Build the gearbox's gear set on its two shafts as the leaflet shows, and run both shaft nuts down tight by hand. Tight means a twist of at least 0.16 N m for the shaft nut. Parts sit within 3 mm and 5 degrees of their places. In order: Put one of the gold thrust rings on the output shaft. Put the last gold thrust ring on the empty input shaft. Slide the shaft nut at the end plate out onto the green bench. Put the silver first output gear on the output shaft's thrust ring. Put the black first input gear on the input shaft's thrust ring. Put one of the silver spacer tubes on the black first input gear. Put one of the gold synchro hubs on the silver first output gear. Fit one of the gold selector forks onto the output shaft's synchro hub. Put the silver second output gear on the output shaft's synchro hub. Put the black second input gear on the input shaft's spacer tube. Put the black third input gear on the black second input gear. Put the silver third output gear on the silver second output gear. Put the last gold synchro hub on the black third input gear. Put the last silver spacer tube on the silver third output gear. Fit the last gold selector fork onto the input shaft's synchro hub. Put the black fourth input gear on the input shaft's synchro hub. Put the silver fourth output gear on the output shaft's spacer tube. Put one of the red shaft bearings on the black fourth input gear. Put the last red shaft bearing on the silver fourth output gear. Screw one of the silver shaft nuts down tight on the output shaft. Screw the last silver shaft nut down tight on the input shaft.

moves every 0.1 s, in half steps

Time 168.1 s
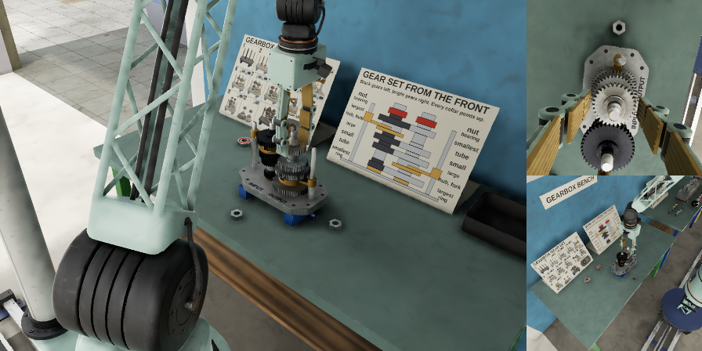C534 R520652512500600500432500427073e494479438

R500482502
R496460506
R490436523
R483430541
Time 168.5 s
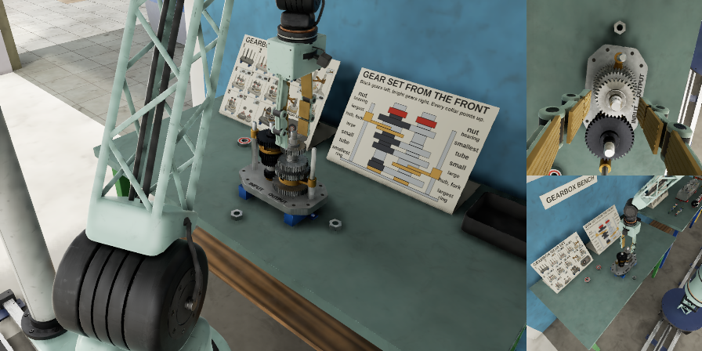C534 R519644514500600501432500427073e492476435

R474444566
R464464587500500500494
R459486601
R457498603500500500500
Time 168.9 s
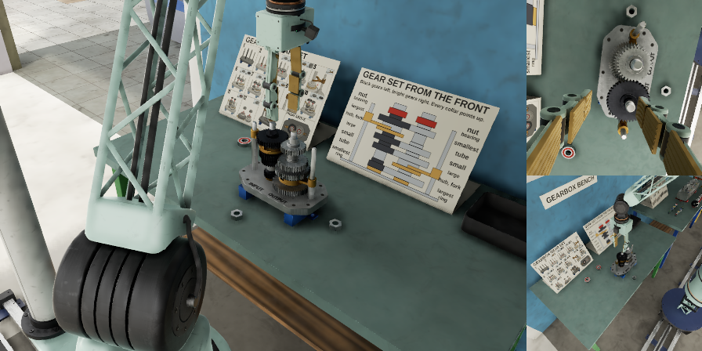C534 R512635531500600500432500427066e487479440

R457506603
R457510603
R459522601
R459536599
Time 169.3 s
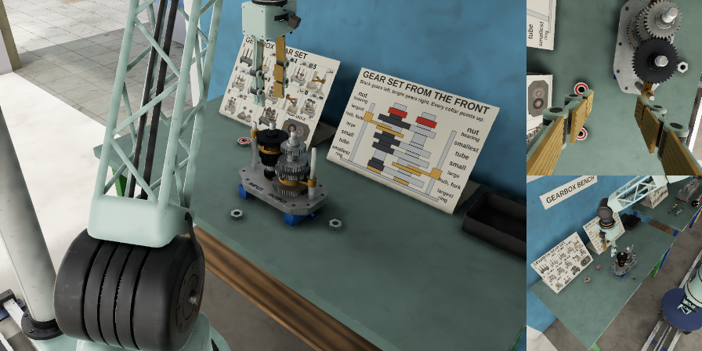C534 R503637552500600498432499427067e483490455

R462554591
R466566583
R469580576
R471586572
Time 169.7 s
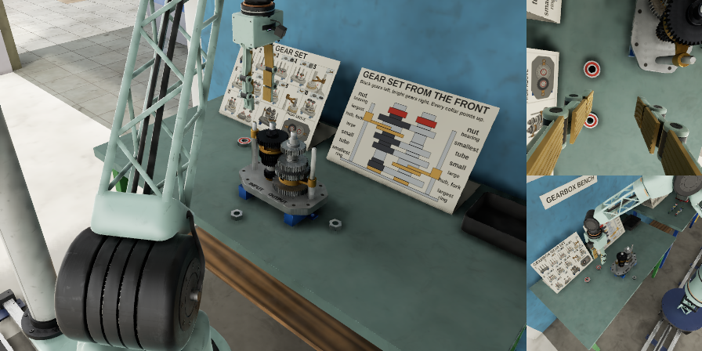C534 R496649570500600498432499427067e481505471

R473586568
R473588568
R472588566
R472588566
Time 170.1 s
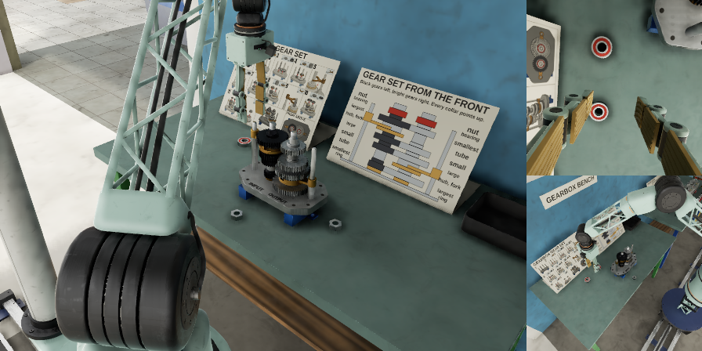C534 R490667584500600498432498427067e478522485

R474584562
R478582556
R483572541
R488558529
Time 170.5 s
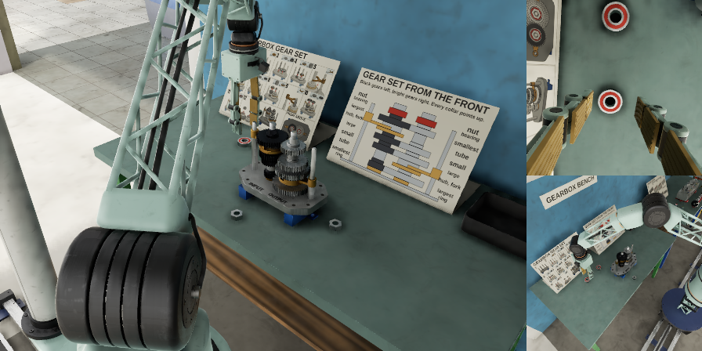C534 R486683595500600498432499427067e476539495

R493540515
R496526506
R498514502
hold
